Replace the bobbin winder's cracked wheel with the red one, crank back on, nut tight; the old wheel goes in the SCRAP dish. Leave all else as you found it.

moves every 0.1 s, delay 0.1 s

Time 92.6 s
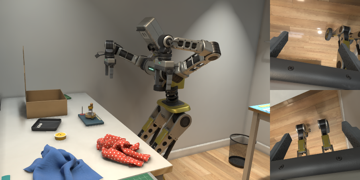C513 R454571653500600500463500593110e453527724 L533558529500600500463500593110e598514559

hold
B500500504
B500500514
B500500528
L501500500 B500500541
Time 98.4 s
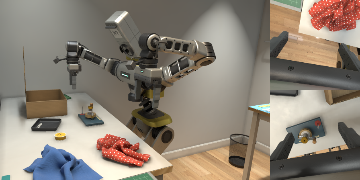C513 R414572565500600500462500593096e401527635 L510558454500600500450500586110e569514494

R516510497500546500500e504490496
R516510496500548500490e505488495
R516510496500548500500e506489494
R516510496500548500491e506490493
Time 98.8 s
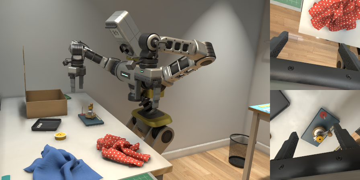C513 R421576563500600500534500594077e403523633 L510558454500600500450500586110e569514494

R516510496500548500500e506489493
R516509496500548500491
R516510496500548500500
R516510495499548500490
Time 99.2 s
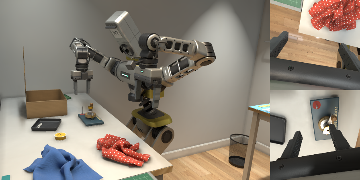C513 R428581561500600500587500549059e406518630 L510558454500600500450500586110e569514494

R516510496499548500500e510486490
R516509496500547500491e512484489
R515509496500547500500
R515510496500545500496
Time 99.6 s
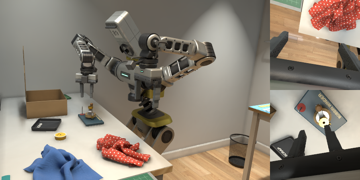C513 R435585559500600500598500482040e410512625 L510558454500600500450500586110e569514494

R512508497500536500500
R508505498500525500500
R504502499500513500500
hold
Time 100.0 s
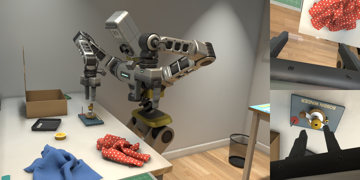C513 R440588558500600500579500439036e414508621 L510558454500600500450500586110e569514494

hold
hold
R500507499500501500500
R501514499
R501519499500501500500
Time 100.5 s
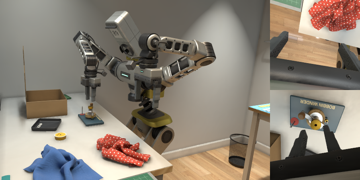C513 R440588558500600500578500438036e414508620 L510558454500600500450500586110e569514494

R501520499
R500519499
R500516500500500500464
R500509500e501500496
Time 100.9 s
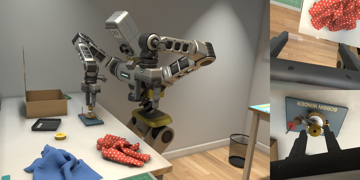C513 R440597558500600500577500436036e413511617 L510558454500600500450500586110e569514494

R500503500
hold
R500502500500498500500
R500502500500486500500
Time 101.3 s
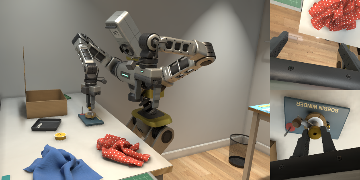C513 R440599558500600501577500436025e413511616 L510558454500600500450500586110e569514494

R500503500500475500500
R500503500500480500500
R500503500500491500500
hold
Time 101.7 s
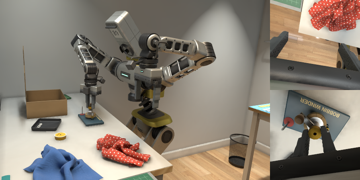C513 R440599558500600500590500456025e411513616 L510558454500600500450500586110e569514494

hold
R500503500500476499500
R500503500500452499500
R500503500500442500500e490515501
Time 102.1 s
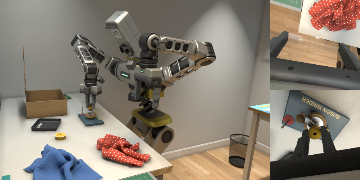C513 R440599558500600500595500469025e410515616 L510558454500600500450500586110e569514494

R500503500500441499500
R500503500500441499500
R500503500500441499500e493514501
R500503500500441499500
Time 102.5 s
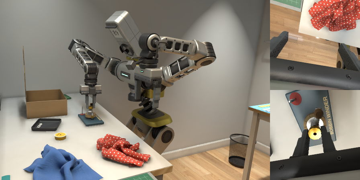C513 R440599558500600500586500551025e406521617 L510558454500600500450500586110e569514494

R500502500500441500500
R500502500500441500500
R500502500501442499500e495512500
R500502500501442500500
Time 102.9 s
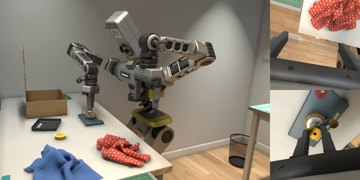C513 R440599558499600500528501596025e404526618 L510558454500600500450500586110e569514494

R500502500500441500500
R500502500501441500500
R500502500501441500500e497510498
R500502500501441500500
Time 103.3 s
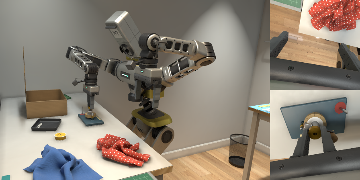C513 R440599558500600499446500584025e402531618 L510558454500600500450500586110e569514494

R500502500501441500500
R500502500501441500500e498510498
R500502500501445500500
R500502500500465500500
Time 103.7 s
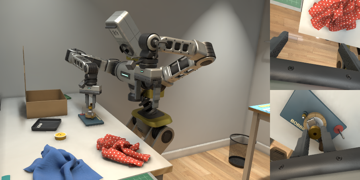C513 R440599558500600500400500503025e401535618 L510558454500600500450500586110e569514494

hold
R500502500501497500500
hold
hold
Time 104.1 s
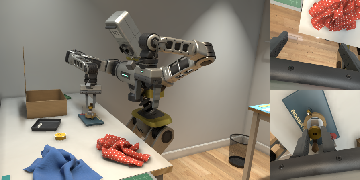C513 R440599558500600500404500473025e400537618 L510558454500600500450500586110e569514494

R500502500500500500510
R500502500500500500508
hold
hold
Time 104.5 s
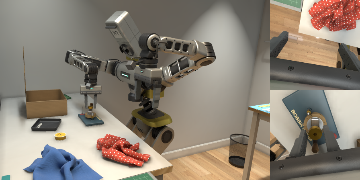C513 R440599558500600500404500473035e400537618 L510558454500600500450500586110e569514494

R500499500500504500500
R500500499500523500500
R500500499500544500500e502491500
R500500500500555500500
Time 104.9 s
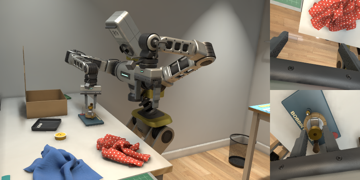C513 R440599558500600500402500479033e400537617 L510558454500600500450500586110e569514494

R500499501500558500500
R500500501500558500500e504490499
R500500500500557500500
R500500499500557500500
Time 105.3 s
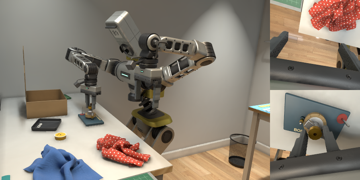C513 R440599558500600500423500564033e402532618 L510558454500600500450500586110e569514494

R500500500500557500500e504489500
R500500500500557500500
R500500500500557500500
R500500500500558500500e505487500
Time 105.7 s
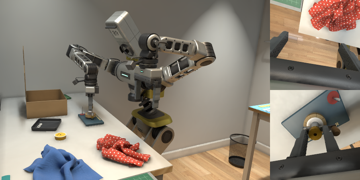C513 R440599558500600500486500599033e403528617 L510558454500600500450500586110e569514494

R500500500500558501500
R500500500500557501500
R500500500499557500500
R500500500499557500500e508485500
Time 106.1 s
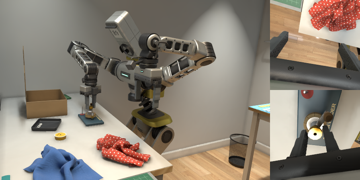C513 R440599558500600500572500569033e406523617 L510558454500600500450500586110e569514494

R500500500500557500500
R500500500500557500500
R500500500500558500500e510484498
R500500501500558500500
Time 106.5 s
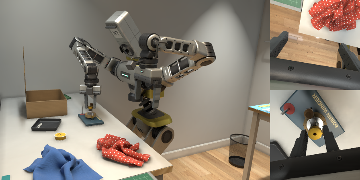C513 R440599558500600500600500492033e409517617 L510558454500600500450500586110e569514494

R500500500500557500500
R500500500500557500500
R500500500500557500500e517482496
R500500500500557500500
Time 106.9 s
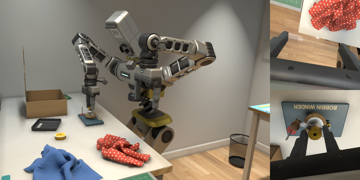C513 R440599558500600500560500420033e414510616 L510558454500600500450500586110e569514494

R500499500500557500500
R500499500500557500500
R500500500500553500500
R500500500500534500500
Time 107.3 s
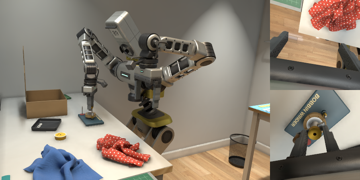C513 R440599558500600500480500402033e422502614 L510558454500600500450500586110e569514494

hold
hold
hold
R500500500500500500467
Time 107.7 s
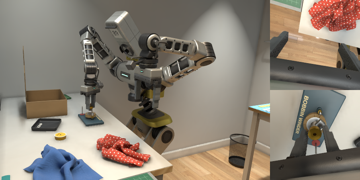C513 R440599558500600500452500413033e425500613 L510558454500600500450500586110e569514494

hold
hold
hold
R500500500500487500500
R500500500500464500500
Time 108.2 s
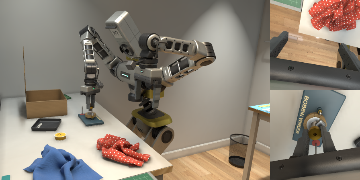C513 R440599558500600500451500413025e425500613 L510558454500600500450500586110e569514494

R500500500500448500500
R500500500500443500500
R500500500500442500500
R500500500500442500500
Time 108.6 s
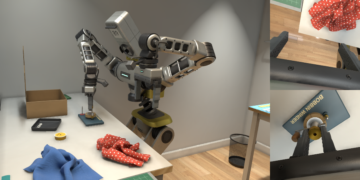C513 R440599558500600500515500401025e418506615 L510558454500600500450500586110e569514494

R500500500500442500500e487515502
R500500500500443500500
R500500500500442500500
R500500500500442500500
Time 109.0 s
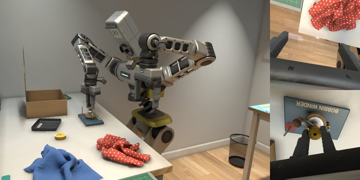C513 R440599558500600500578500438025e412513616 L510558454500600500450500586110e569514494

R500500500500442500500
R500500500500442500500e493513501
R500500500500442500500
R500500500500442500500
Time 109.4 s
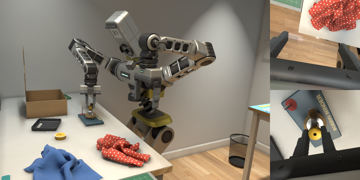C513 R440599558500600500596500529025e407520617 L510558454500600500450500586110e569514494

R500500500500442500500e494512500
R500500500500442500500
R500500500500442500500
R500500500500442500500
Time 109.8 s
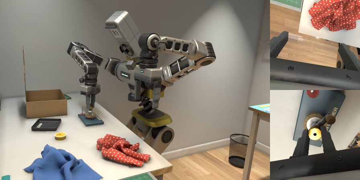C513 R440599558500600500541500591025e404525618 L510558454500600500450500586110e569514494

R500500500500442500500e496511500
R500500500500442500500
R500500500500442500500e498508499
R500500500500442500500
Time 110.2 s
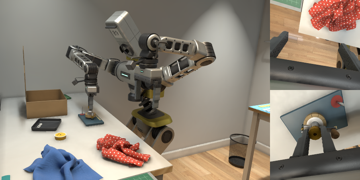C513 R440599558500600500458500591025e402531618 L510558454500600500450500586110e569514494

R500500500500442500500
R500500500501442500500
R500500500501455500500e499504499
R500500500500477500500
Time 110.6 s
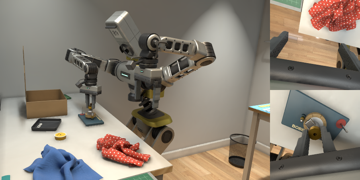C513 R440599558500600500404500528025e401535618 L510558454500600500450500586110e569514494

hold
hold
R500500500500501500510
R500500500500500500508
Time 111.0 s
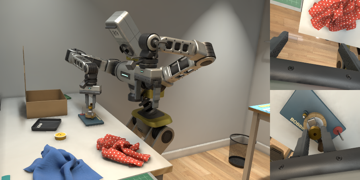C513 R440599558500600500400500508025e401535618 L510558454500600500450500586110e569514494

R500500500500500500500
hold
R501500500500504500500
R500500500500522500500
